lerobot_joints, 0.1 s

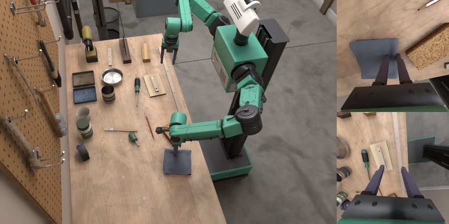R joints 121 57 -96 137 112 -91 4, 359 -130 1052, 7 -2 -100, -97 25 -7, 50. L joints -51 116 30 97 -79 66 7, 417 309 895, 1 6 -100, -26 -96 -6, 20. Torso joints 758. Camera 648 963 2134, -16 -57 -80, -97 23 3
{"right_j1.pos": 120.7, "right_j2.pos": 56.7, "right_j3.pos": -96.1, "right_j4.pos": 137.1, "right_j5.pos": 111.6, "right_j6.pos": -91.4, "right_j7.pos": 3.9, "right_grip.pos": 62, "left_j1.pos": -50.9, "left_j2.pos": 115.8, "left_j3.pos": 30.5, "left_j4.pos": 96.7, "left_j5.pos": -79.0, "left_j6.pos": 66.2, "left_j7.pos": 7.1, "left_grip.pos": 25, "t1.pos": 757.5}

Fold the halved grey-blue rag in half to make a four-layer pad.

{"right_j1.pos": 120.7, "right_j2.pos": 56.7, "right_j3.pos": -96.1, "right_j4.pos": 137.0, "right_j5.pos": 111.7, "right_j6.pos": -91.4, "right_j7.pos": 3.9, "right_grip.pos": 62, "left_j1.pos": -51.0, "left_j2.pos": 116.2, "left_j3.pos": 30.5, "left_j4.pos": 97.0, "left_j5.pos": -79.0, "left_j6.pos": 66.0, "left_j7.pos": 7.6, "left_grip.pos": 20, "t1.pos": 757.4}
